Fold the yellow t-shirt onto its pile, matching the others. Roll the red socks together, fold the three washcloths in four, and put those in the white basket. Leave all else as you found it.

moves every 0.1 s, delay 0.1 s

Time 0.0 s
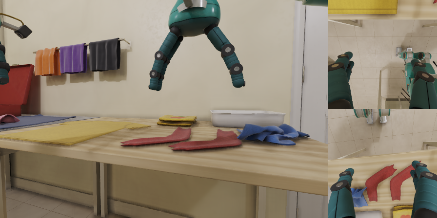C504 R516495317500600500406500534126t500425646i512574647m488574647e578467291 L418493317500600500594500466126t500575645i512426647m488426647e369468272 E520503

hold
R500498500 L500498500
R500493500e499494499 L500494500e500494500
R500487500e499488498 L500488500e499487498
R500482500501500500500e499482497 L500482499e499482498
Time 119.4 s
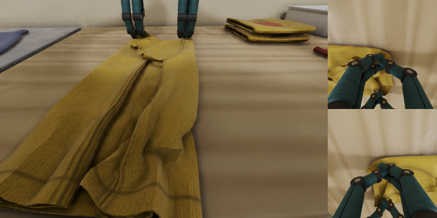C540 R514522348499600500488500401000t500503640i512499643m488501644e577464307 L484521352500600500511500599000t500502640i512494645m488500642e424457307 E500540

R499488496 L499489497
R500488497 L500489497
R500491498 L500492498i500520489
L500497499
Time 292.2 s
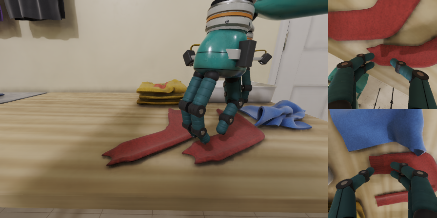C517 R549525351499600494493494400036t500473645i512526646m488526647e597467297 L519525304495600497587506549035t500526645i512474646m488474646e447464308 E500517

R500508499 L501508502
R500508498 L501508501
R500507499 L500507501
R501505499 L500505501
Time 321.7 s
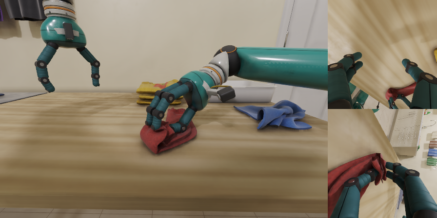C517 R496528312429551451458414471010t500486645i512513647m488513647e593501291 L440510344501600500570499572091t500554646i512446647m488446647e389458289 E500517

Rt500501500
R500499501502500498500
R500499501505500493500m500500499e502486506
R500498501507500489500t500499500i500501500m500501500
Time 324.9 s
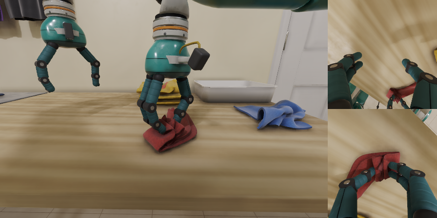C517 R501527315497600497418496443027t500477645i512522647m488522646e576469306 L440510344501600500570499572091t500554646i512446647m488446647e389458289 E500517

R501496501496500506500i500504500m500504500
R499497500t500496500i500505500m500505500
R497499498t500496500
R497500498t500494500i500506500m500506500
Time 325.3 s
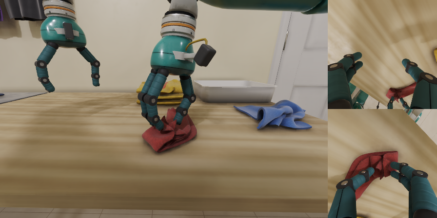C517 R500525315490599493419488443038t500472645i512527647m488527646e580470305 L440510344501600500570499572091t500554646i512446647m488446647e388458289 E500517

R497500499t500496500i500504500m500503500
R497500499500500499500t500494500i500506500m500506500
R497500499t500496500i500504500m500504500
R497500498501500499500t500493500i500507500m500507500
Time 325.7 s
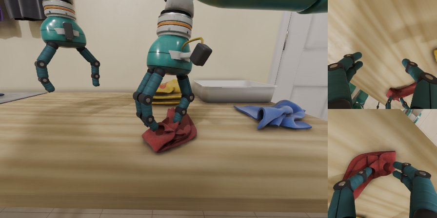C517 R499525315491599493419488443049t500466645i512532647m488532646e578470305 L440510344501600500570499572091t500554646i512446647m488446647e388458289 E500517

R497500498t500497500i500504500m500504500
R497501499501500499500t500494500i500506500m500506500
R497502499501500498500
R497502499502500498500t500494500i500506500m500506500
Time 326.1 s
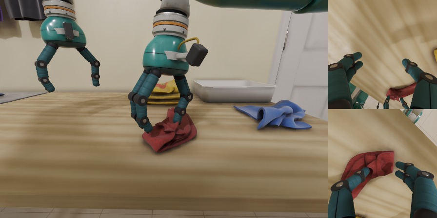C517 R498526314492600494418490443060t500461645i512538647m488538646e576470305 L440510344501600500570499572091t500554646i512446647m488446647e389458289 E500517

R497502499502500498500t500497500i500504500m500504500
R497502498501500498500t500495500i500505500m500505500
R497502498501500498500
R497503499501500498500t500495500i500505500m500505500
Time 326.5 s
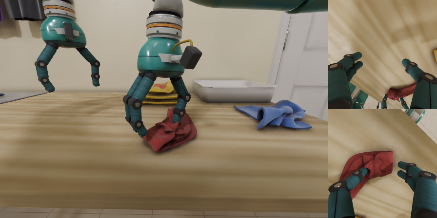C517 R496526314495600497418494443071t500456646i512543647m488543646e574470306 L440510344501600500570499572091t500554646i512446647m488446647e389458289 E500517

R497503499501500498500
hold
hold
hold
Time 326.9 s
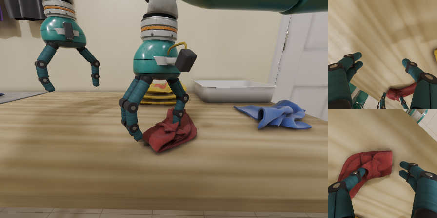C517 R496527313498600498418497443078t500452646i512547647m488547646e571470306 L440510344501600500570499572091t500554646i512446647m488446647e389458289 E500517

R500501499502499499500t500503500i500498500m500498500
R500502499503498497500t500507500i500496500m500495500
R499503499503497496500t500502500i500499500m500499500
R500503500504497497500t500505500i500496500m500496500
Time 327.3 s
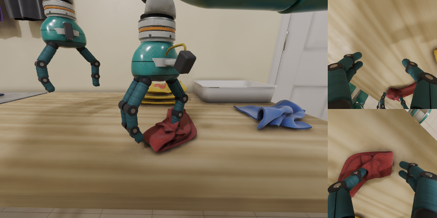C517 R496528313500600501419501441072t500456646i512545647m488545646e570469307 L440510344501600500570499572091t500554646i512446647m488446647e389458289 E500517

R500503500504496497500t500501500i500499500m500499500
R500502499504496496500t500505500i500496500m500496500
R500503499504497496500t500501500i500499500m500499500
R500503499504497496500t500505500i500496500m500496500
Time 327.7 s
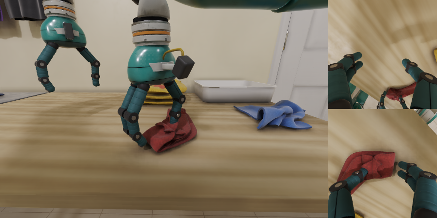C517 R496529313505600507423509437067t500459646i512543647m488542646e568468307 L440510344501600500570499572091t500554646i512446647m488446647e389458289 E500517

R500503499504497496500t500499500i500498500m500499500
R500503499504497496500t500502500i500496500m500496500
R500502500502497497500t500503500i500498500m500498500
R501501501500498499500t500507500i500496500m500495500
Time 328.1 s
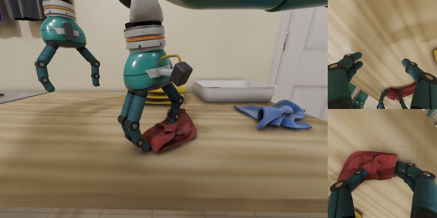C517 R496530313511599513427517434063t500460646i512540647m488540647e565468308 L440510344501600500570499572091t500554646i512446647m488446647e389458289 E500517

R502501502499498500500t500501500i500499500m500499500
R502501502500498500500t500503500i500496500m500496500
R502501501500498500500m500497500
R502501501499498500500i500499500m500499500
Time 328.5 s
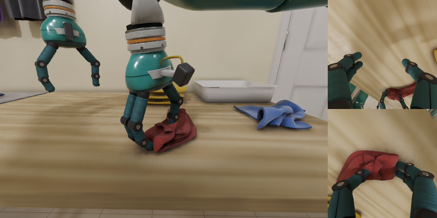C517 R497531313511599513429517432056t500464646i512537647m488537647e565468307 L440510344501600500570499572091t500554646i512446647m488446647e388458289 E500517

R502500501498498501500t500506499i500496500m500496500
R502499502498498501500t500507498i500495499m500495499
R502499502498498501500t500509498i500493499m500493499
R501499502498499502500t500506499
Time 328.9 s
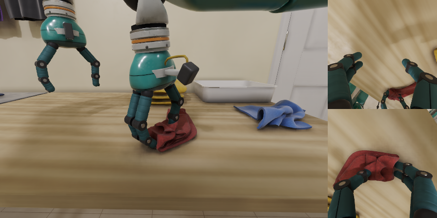C517 R498531314509599510431514429043t500471644i512532646m488532646e567468307 L440510344501600500570499572091t500554646i512446647m488446647e389458289 E500517

R502499502498499502500t500501502i500496501m500496501
R502499502497498502500t500501502i500496501m500497501
R502499502497498503500i500496501m500496501
R502499502497498503500t500503500i500495500m500495500
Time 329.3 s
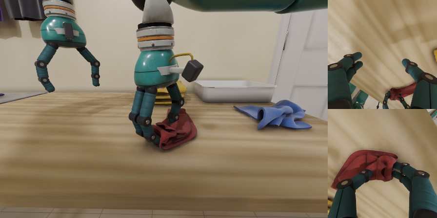C517 R498530315506600507432509427038t500474646i512528647m488528647e569468307 L440510344501600500570499572091t500554646i512446647m488446647e389458289 E500517

R502498502496499504500i500498500m500499500
R502498502495500504500t500506498i500496499m500496499
R503498502495500505500t500501500i500499500m500499500
R503498502495500505500t500504499i500496499m500496499
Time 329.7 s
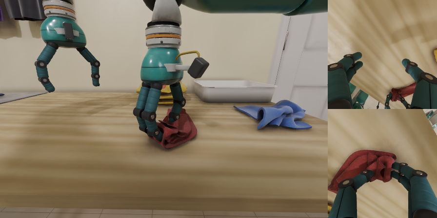C517 R499529315500600501433500426030t500478645i512525647m488524646e573469306 L440510344501600500570499572091t500554646i512446647m488446647e389458289 E500517

R503499502494500505500t500501501i500497500m500498500
R502499502493500506500t500501500i500498500m500499500
R502499503493500506500t500504499i500496499m500497499
R502499503493500506500t500502500i500496500m500496500
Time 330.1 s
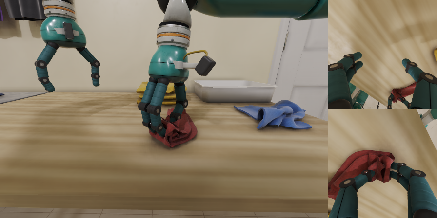C517 R500529316491599491433488427026t500479645i512522646m488522646e577472305 L440510344501600500570499572091t500554646i512446647m488446647e389458289 E500517

R502498502492500507500
R503499502492500507500t500500501m500497501e512504496
R502499502496500505500t500502500m500499500
Rt500500501m500499500
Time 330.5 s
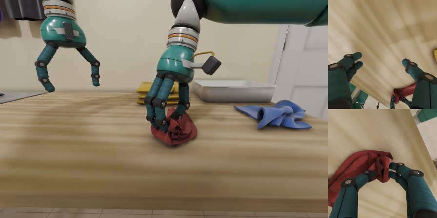C517 R501528317482596480435473429021t500481645i512519646m488519646e581474304 L440510344501600500570499572091t500554646i512446647m488446647e389458289 E500517

Rt500503499i500498499m500498499
Rt500499500i500499500m500499500
R500500500499500500500t500501500i500501500m500501500
R501500501497499502500t500503499i500499500m500499500
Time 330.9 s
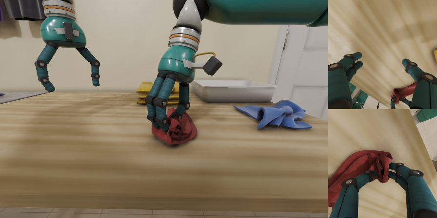C517 R501528317481596480435473429018t500482645i512518646m488518646e582474304 L440510344501600500570499572091t500554646i512446647m488446647e389458289 E500517

R502500502494498505500t500501500i500498500
R503500503493499506500t500502500m500498500
R503499503493499506500t500500501
R502500502493499506500t500502500
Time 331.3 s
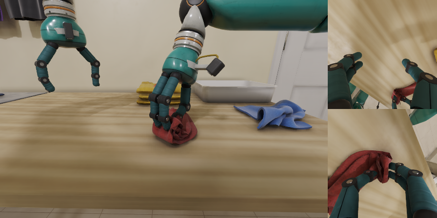C517 R501528318475593472439462431016t500484645i512517646m488517646e583476303 L440510344501600500570499572091t500554646i512446647m488446647e389458289 E500517

R502500503493499507500t500500501i500499500m500499500
R503500503493499507500t500503499i500498500m500499500
R503499503493499507500t500499500m500498500
R503499503492500508500t500499500
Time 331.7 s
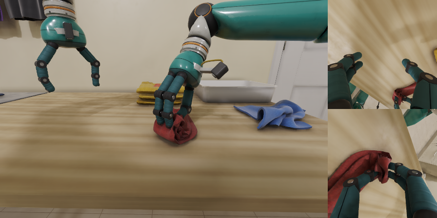C517 R502528319466586462444449435014t500485645i512516646m488516646e585480302 L440510344501600500570499572091t500554646i512446647m488446647e389458289 E500517

R502500503492500508500t500499500
R502500503492499508500
R502500503492499508500i500501500m500501500
R503500503493499507500t500504499i500498500m500498500
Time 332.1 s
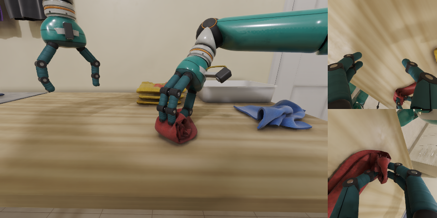C517 R503527320456574450453433442014t500484645i512515646m488515646e586486300 L440510344501600500570499572091t500554646i512446647m488446647e388458289 E500517

R503500503494499506500t500499500i500501500m500501500
R503500503495499506500t500503499i500498499m500498499
R503500504495500506500t500499500i500501500m500501500
R503500504495500505500t500503500i500498500m500498500
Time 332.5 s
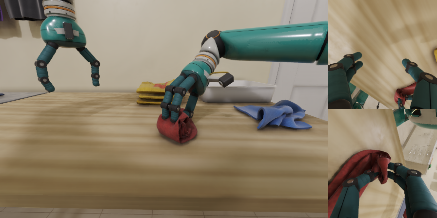C517 R504527321450567444459425447012t500485645i512514646m488514646e585488300 L440510344501600500570499572091t500554646i512446647m488446647e389458289 E500517

R503500503495499505500t500506498i500496499m500496499
R502500503495499506500t500508497i500494498m500494498
R503500503495499506500t500498501i500500501m500500501
R503500504495499506500t500495502i500502501
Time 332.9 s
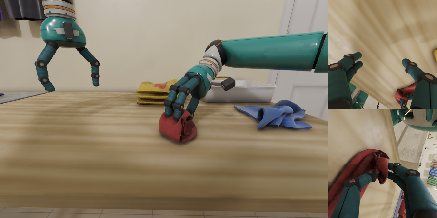C517 R505527323445556438468417454005t500489644i512512646m488512645e583492299 L440510344501600500570499572091t500554646i512446647m488446647e389458289 E500517

R503500503495500506500t500494502m500502501
R501500502t500497501
R500500501499500501500t500499500
R500500500t500501500
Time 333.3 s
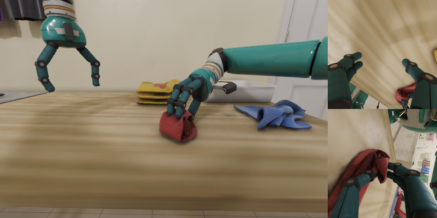C517 R506526323442550436472414458013t500484646i512514647m488514647e582493299 L440510344501600500570499572091t500554646i512446647m488446647e389458289 E500517

hold
hold
R500500500
R500499501503500498500
R500498502507499495500e504488503
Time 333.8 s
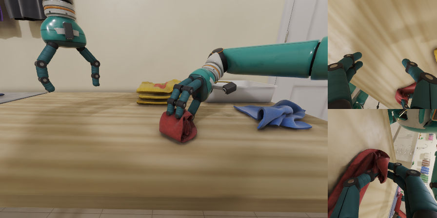C517 R506527323442551436472414457012t500485646i512514647m488514646e582493299 L440510344501600500570499572091t500554646i512446647m488446647e389458289 E500517

R501498502510499493500t500499500i500501500m500501500
R501498502511499492500
R501499502510499493500m500502500
R500499502509499494500t500499500i500501500m500501500
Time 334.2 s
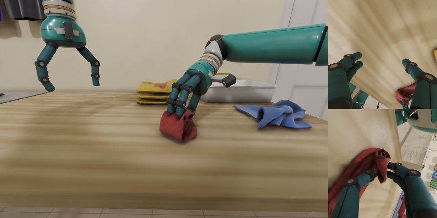C517 R507526325449565444464425445013t500484646i512515647m488514647e584488300 L440510344501600500570499572091t500554646i512446647m488446647e389458289 E500517

R501499502509499494500t500498500i500502500m500502500
R501498502509498494500
R500499502508498494500
R500499503508499494500
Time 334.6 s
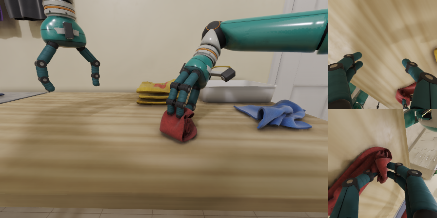C517 R507526326457576452460436434017t500482646i512516647m488516647e585484301 L440510344501600500570499572091t500554646i512446647m488446647e389458289 E500517

R501499503509498494500i500501500m500501500
R501499503509498494500
R500499504509498494500t500499500i500501500m500501500
R500499504509498494500
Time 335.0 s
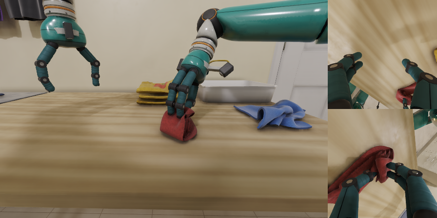C517 R508525328467587463456451425018t500482646i512517647m488517647e585479302 L440510344501600500570499572091t500554646i512446647m488446647e389458289 E500517

R501500503508498494500i500501500m500501500
R501499503508497494500t500499500e498489502
R501499503508497494500i500501500m500501500
R500500503508498494500
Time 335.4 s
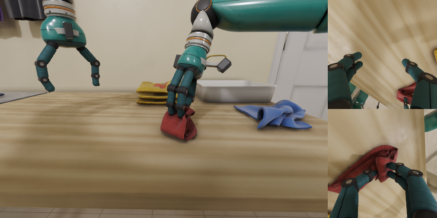C517 R508525329475593472456463418020t500481646i512518647m488518647e584476303 L440510344501600500570499572091t500554646i512446647m488446647e389458289 E500517

R500500503509498493500t500499500i500501500m500501500
R500500503509497493500
R500500503509497493500t500498500i500501500m500501500
R500500503508498493500i500501500m500501500
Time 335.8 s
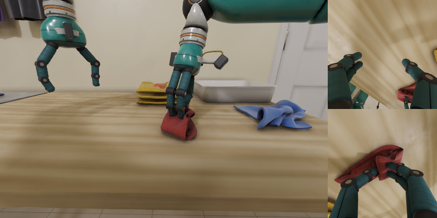C517 R509526331486598484456479413022t500480646i512519647m488519647e582473304 L440510344501600500570499572091t500554646i512446647m488446647e389458289 E500517

R500499504508498493500i500502500m500502500
R500500504508498493500
R500501503508497493500t500499500i500502500m500502500
R500501503507497494500
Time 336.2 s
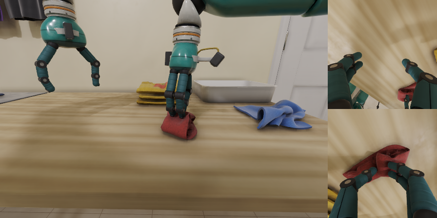C517 R509526333498600497458497409025t500479646i512521647m488521647e579469305 L440510344501600500570499572091t500554646i512446647m488446647e389458289 E500517

R501500503505498496500
R500499501502499498500
R500500500
hold
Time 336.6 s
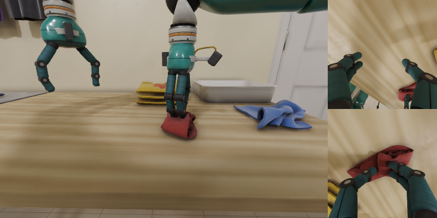C517 R509526334502600502460502408027t500478646i512521647m488522647e578468305 L440510344501600500570499572091t500554646i512446647m488446647e389458289 E500517

hold
R500500500496500502500i500499500m500499500
R500499500491500505500i500500499
R500499500490499505500
R501499500490499505500t500499500i500501500m500501500
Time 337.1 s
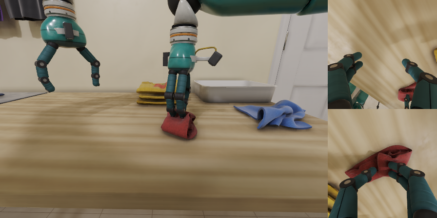C517 R509525333497600493460493409026t500478646i512521646m488521647e578470305 L440510344501600500570499572091t500554646i512446647m488446647e389458289 E500517

R500500500490499504500
R500500500490499504500t500498500i500502501m500502500
R499500500490500504500i500501500
R500499500491500504500t500498500i500502500m500502500e496501501
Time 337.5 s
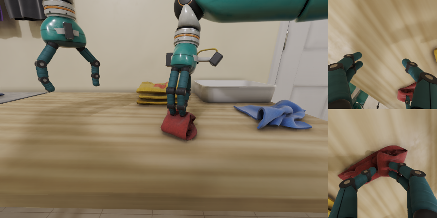C517 R509525333492598480462478410028t500477646i512522647m488522647e577472305 L440510344501600500570499572091t500554646i512446647m488446647e389458289 E500517

R500499500491499504500i500501500
R500499500492499504500t500497500i500503500m500503500
R499501498i500503500m500503500
R499501497t500497500i500503500m500503500
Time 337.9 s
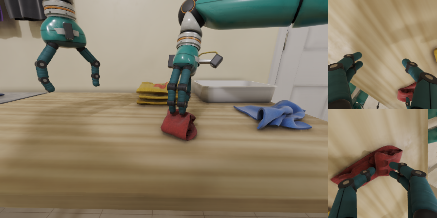C517 R509525333486593467465464414032t500475646i512524647m488524647e575473306 L440510344501600500570499572091t500554646i512446647m488446647e389458289 E500517

R498501496t500496500i500504500m500504500
R498501497
R499501497t500496500i500505500m500505500
R499501497i500503500m500503500
